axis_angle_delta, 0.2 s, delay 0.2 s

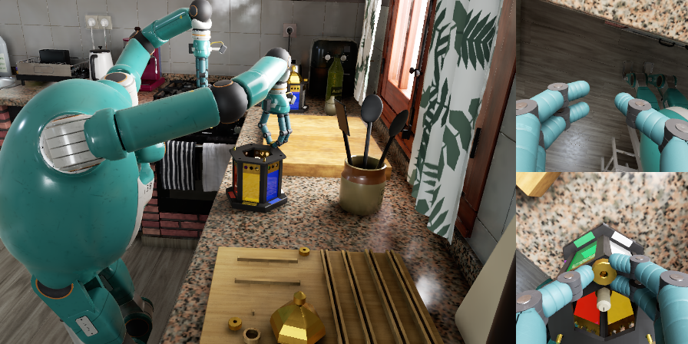R 506 91 168, 0 0 -100, 66 -75 0, 13, tips 0 -16 144, 12 14 146, -12 14 146. L 299 370 281, 0 0 -100, 1 -100 0, 24, tips 0 21 146, 12 -20 146, -12 -20 147. Base. Camera 302 -1084 580, 12 91 -40, 99 -12 3

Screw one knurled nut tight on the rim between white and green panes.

right position: 0.0 -0.1 0.1; rotation: 0.00 0.01 -1.00 51.3; gripper: 0.0; thumb: 0.0 2.9 -1.7; index: 0.0 -2.3 -1.0; middle: 0.0 -2.3 -1.0
left position: 0.0 0.0 0.0; gripper: 2.4; thumb: 0.0 0.0 0.0; index: 0.0 0.0 0.0; middle: 0.0 0.1 0.0
base: 0.0 0.0 0.0
